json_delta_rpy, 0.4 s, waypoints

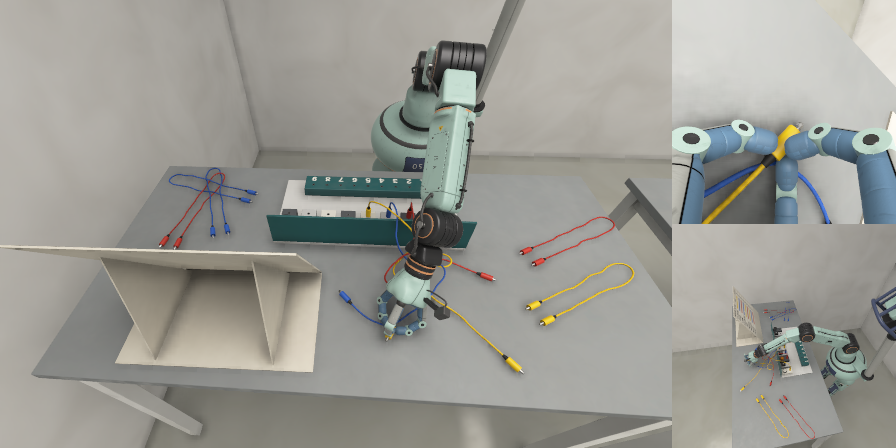R 691 -281 8, 45 -39 -80, -25 -92 30, 10, tips 0 -14 133, 8 5 130, -11 9 132. Base. Camera 968 -420 688, -67 6 -74, 11 99 -2

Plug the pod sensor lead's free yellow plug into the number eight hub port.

{"arm": {"position": {"x": 1.2, "y": -0.8, "z": 21.1}, "rotation": {"roll": 0.0, "pitch": -0.2, "yaw": 0.5}, "grip": 0.00, "thumb": {"thumb_x": 0.0, "thumb_y": 8.1, "thumb_z": -4.7}, "index": {"index_x": -4.0, "index_y": -2.4, "index_z": -1.3}, "middle": {"middle_x": 7.1, "middle_y": -7.0, "middle_z": -4.5}}}
